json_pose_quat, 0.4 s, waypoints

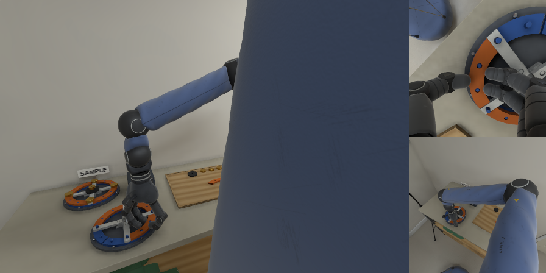R 628 118 25, -1 0 -100, 79 61 -1, 21, tips 0 -23 159, 15 21 161, -15 21 161. Base. Camera 64 229 491, 82 -51 -26, -53 -85 -1
{"arm": {"position": [0.628, 0.118, 0.025], "rotation": [0.002, -0.442, -0.897, 0.004], "gripper": 0.021, "thumb": [0.000, -0.023, 0.159], "index": [0.015, 0.021, 0.161], "middle": [-0.015, 0.021, 0.161]}, "base": [0.000, 0.000, 0.000]}

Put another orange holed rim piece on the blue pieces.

{"arm": {"position": [0.627, 0.118, 0.025], "gripper": 0.026, "thumb": [0.000, -0.026, 0.159], "index": [0.015, 0.024, 0.161], "middle": [-0.015, 0.024, 0.161]}}
